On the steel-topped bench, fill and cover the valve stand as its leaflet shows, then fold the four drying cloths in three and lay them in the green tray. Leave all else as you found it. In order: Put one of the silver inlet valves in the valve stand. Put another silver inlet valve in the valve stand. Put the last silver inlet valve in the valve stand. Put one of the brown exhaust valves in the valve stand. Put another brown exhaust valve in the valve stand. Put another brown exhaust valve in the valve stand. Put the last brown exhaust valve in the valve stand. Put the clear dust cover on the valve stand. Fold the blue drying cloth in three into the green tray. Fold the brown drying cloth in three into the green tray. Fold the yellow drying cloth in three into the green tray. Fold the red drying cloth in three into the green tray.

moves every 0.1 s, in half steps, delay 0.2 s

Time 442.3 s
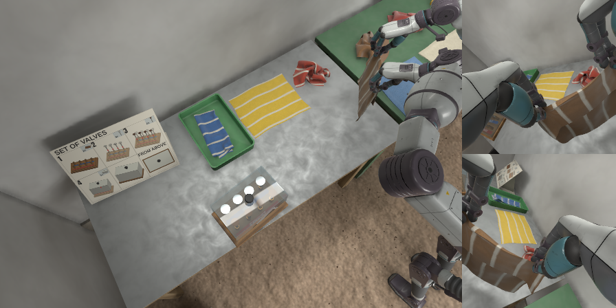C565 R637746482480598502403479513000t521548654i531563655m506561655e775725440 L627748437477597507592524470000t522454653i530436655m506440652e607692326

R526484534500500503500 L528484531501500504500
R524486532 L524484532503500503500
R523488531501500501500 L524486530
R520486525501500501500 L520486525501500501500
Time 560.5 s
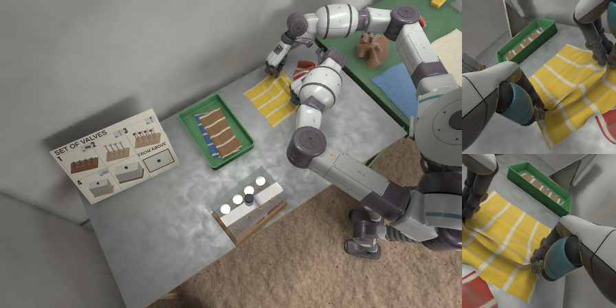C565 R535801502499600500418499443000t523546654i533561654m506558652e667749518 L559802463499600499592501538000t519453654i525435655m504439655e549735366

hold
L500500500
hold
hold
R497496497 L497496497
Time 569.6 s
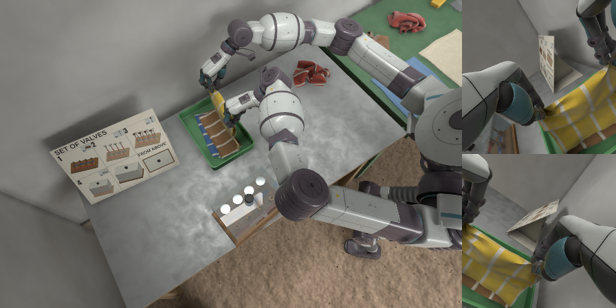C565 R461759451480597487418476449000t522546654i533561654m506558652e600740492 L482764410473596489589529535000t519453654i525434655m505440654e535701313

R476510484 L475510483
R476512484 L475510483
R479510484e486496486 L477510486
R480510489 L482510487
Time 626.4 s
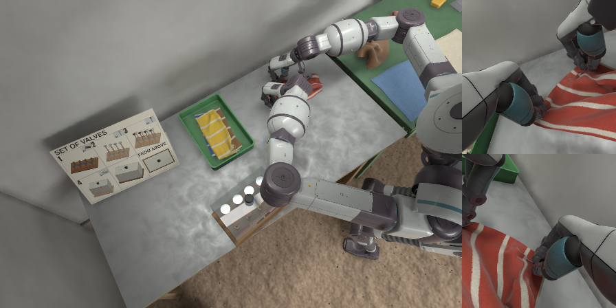C565 R538809499499600500405499531000t521544655i530565656m506563656e675754519 L529803458499600500582500443000t520450653i530440654m505439654e524731331

Rt504537485i499479491m501488494
hold
hold
hold
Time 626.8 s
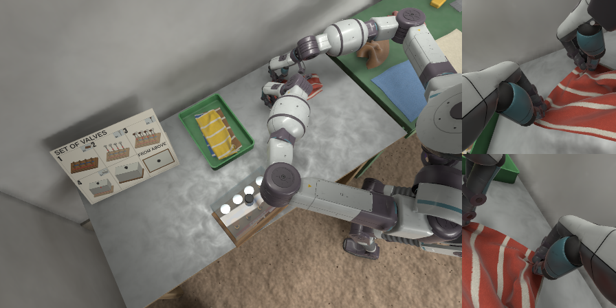C565 R538809499499600500405499531000t520546654i526565655m505561654e675754519 L529803458499600500582500443000t520450653i530440654m505439654e524731331

hold
R500498503
R500496503
R500486503
R500478500
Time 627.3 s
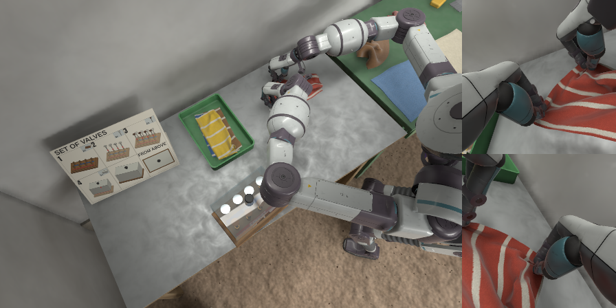C565 R538809499499600500405499531000t519547654i525565655m504561655e675754519 L529803458499600500582500443000t520450653i530440654m505439654e524731331

R501468499
R501470499
R500476500
R499484501
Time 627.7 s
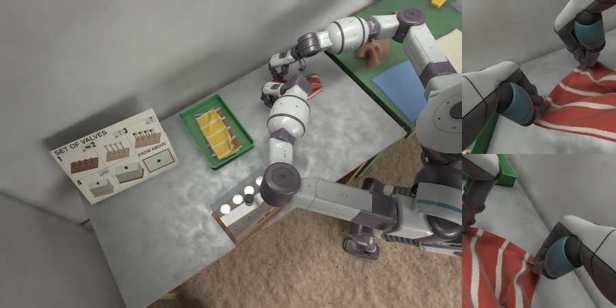C565 R538804499499600501405499531000t520547654i525565655m504561655e675752519 L529803458499600500582500443000t520450653i530440654m505439654e524731331

R499492501
hold
hold
hold
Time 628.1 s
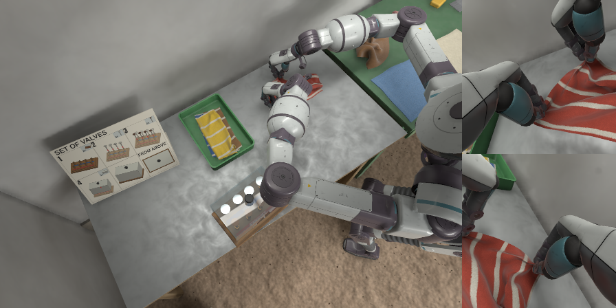C565 R538801499499600501405499531000t520547654i525565655m504561655e675752519 L529803458499600500582500443000t520450653i530440654m505439654e524731331

hold
hold
hold
Ri503478490
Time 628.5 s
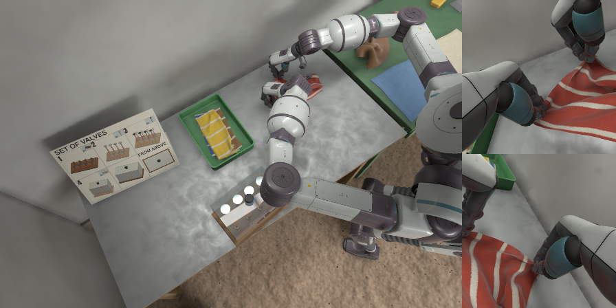C565 R538801499499600501405499531000t520548654i525565655m504561655e675752519 L529803458499600500582500443000t520450653i530440654m505439654e524731331

hold
hold
Ri497481491
Rt503527488
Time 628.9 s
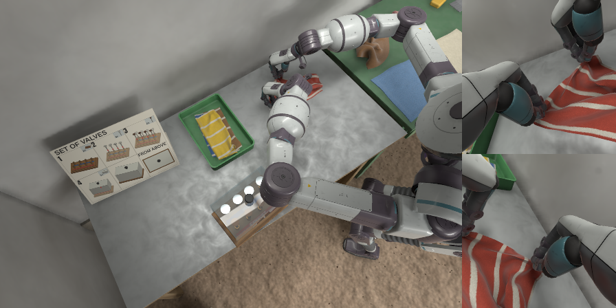C565 R538801499499600500405499531000t522554653i533563655m505556652e675752519 L529803458499600500582500443000t520450653i530440654m505439654e524731331

hold
Rt500498501i498500500m500507502
Ri498501500m500509502
hold
hold
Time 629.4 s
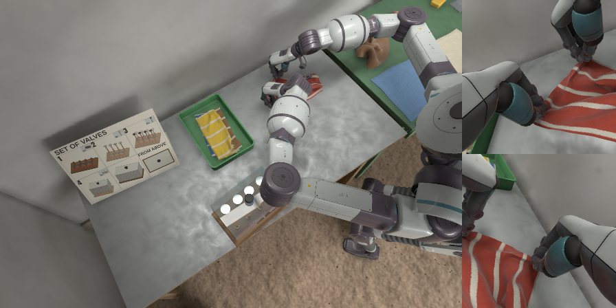C565 R538801499499600501405499531000t521552653i531566656m505560653e675752519 L529803458499600500582500443000t520450653i530440654m505439654e524731331

Rt501506498i499494498m501499500
hold
Rt501504498i500496498m500499499
Rt501501500i500498499m500501500
Rt501501500m500501500
Rt501502499i500498499m500499500
Rt501502499m500499500
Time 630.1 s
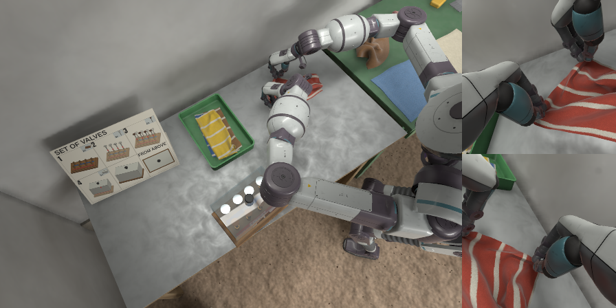C565 R538801499499600501405499531000t520551653i530566655m506564654e675752519 L529803458499600500582500443000t520450653i530440654m505439654e524731331

hold
Rt501503499i500497499
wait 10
Ri500498499
hold
hold
hold
Rt501501500i500499500m500501500
Rt501493500i500506501m500508500
Rt500482501i500514502m500520503
Rt501482501i501520501m500515500
Rt500484500i500515499m500514499
hold
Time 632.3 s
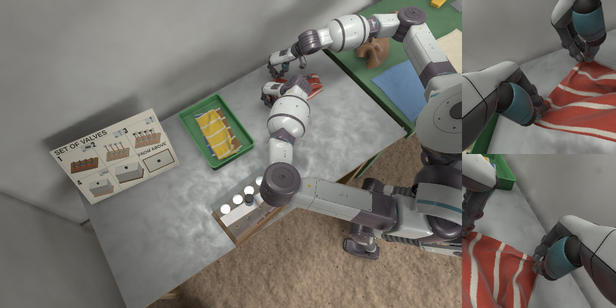C565 R538801499499600500405499531013t521542653i531574656m506576656e675752519 L529803458499600500582500443000t520450653i530440654m505439654e524731331

Rm500505500
Ri499501500
Ri499500500
hold
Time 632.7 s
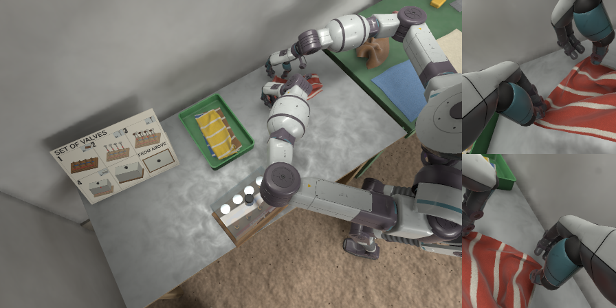C565 R538801499499600500405499531035t521530653i530586655m506586655e675752519 L529803458499600500582500443000t520450653i530440654m505439654e524731331

hold
R499500499
R497500500
R494500500
R494502500
R494506500
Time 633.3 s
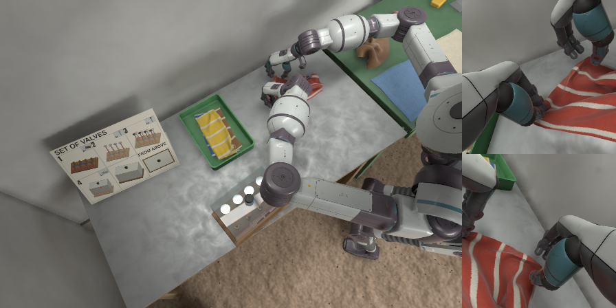C565 R537801499499600500405499531035t521530653i530586655m506586655e675752519 L529803458499600500582500443000t520450653i530440654m505439654e524731331

R497510500
R500514500
R500518500
R500522500
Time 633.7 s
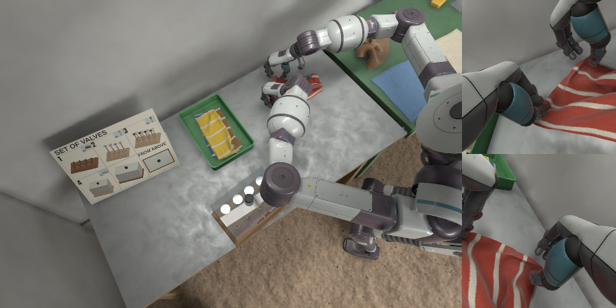C565 R537803499499600500405499531035t521530653i530586655m506586655e674753519 L529803458499600500582500443000t520450653i530440654m505439654e524731331

R500524500
R500520500
R500514500
hold
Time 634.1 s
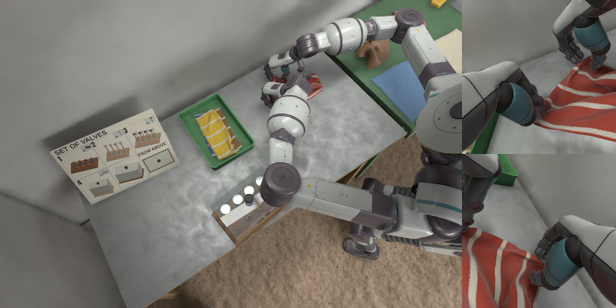C565 R537808499500600500405499531035t521530653i530586655m506586655e674754518 L529803458499600500582500443000t520450653i530440654m505439654e524731331

hold
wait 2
R500502500
R500504500
R500504500
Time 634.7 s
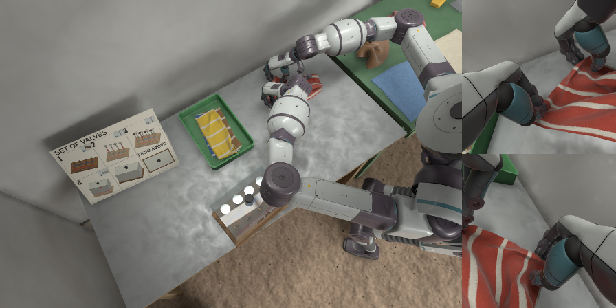C565 R537808499499600500405499531035t521530653i530586655m506586655e674755518 L529803458499600500582500443000t520450653i530440654m505439654e524731331

R500504500t500502500i500497500m500497500
Rt500505500i500495500m500495500
Ri500495500m500495500
Rt500504500i500495500m500495500
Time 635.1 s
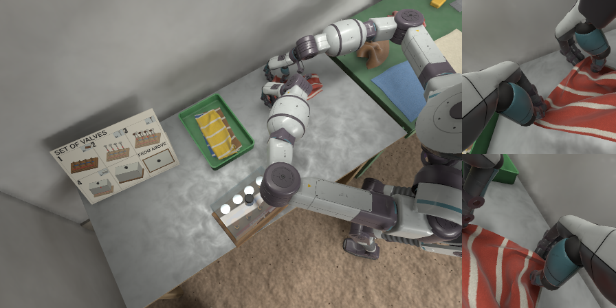C565 R537809499499600500405499531031t521532653i530583655m506583655e674755518 L529803458499600500582500443000t520450653i530440654m505439654e524731331

Rt500503500i500495500m500495500
R500502500t500503500i500495500m500495500
Rt500504500i500495500m500494500
R500504500t500504500i500495500m500494500
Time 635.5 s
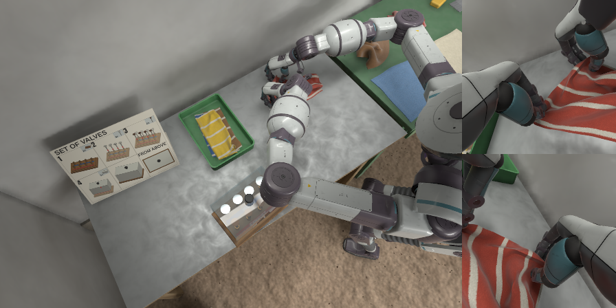C565 R537809499499600501405499531021t521536653i530577655m506577655e674755518 L529803458499600500582500443000t520450653i530440654m505439654e524731331

R500504500t500504500i500495500m500494500
Rt500504500i500494500m500494500
R501506501t500504500i500494500m500494500
Rt500504500i500494500m500494500
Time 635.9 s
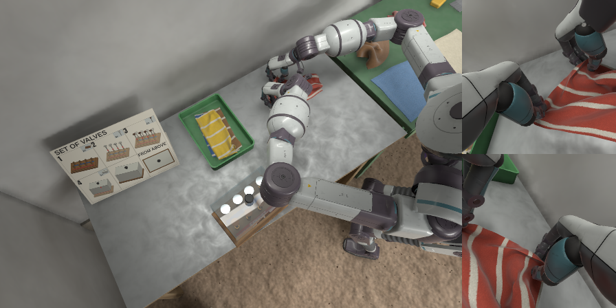C565 R536809499499600501405499531010t521540653i530572655m506570655e674755518 L529803458499600500582500443000t520450653i530440654m505439654e524731331

R501504501t500504500i500493499m500494499
Rt500505500i500493499m500494499
Rt500505500i500493499
Rt500506500
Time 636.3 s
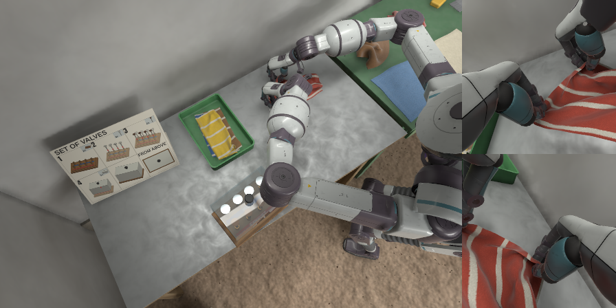C565 R537809499499600500405499531000t522544653i530565655m506564655e674755518 L529803458499600500582500443000t520450653i530440654m505439654e524731331

Rt500510497i500493497m500496498
Rt502521492i499485494m501492496
R500504500t503532487i498478490m501488494
Ri498478490
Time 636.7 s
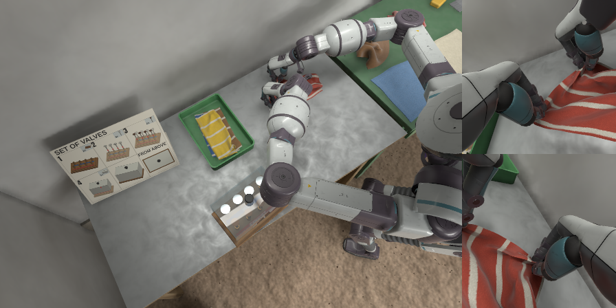C565 R537809499499600500405499531000t521545654i530564655m505563655e674755518 L529803458499600500582500443000t520450653i530440654m505439654e524731331

hold
Rt504531487i496480491
hold
hold
hold
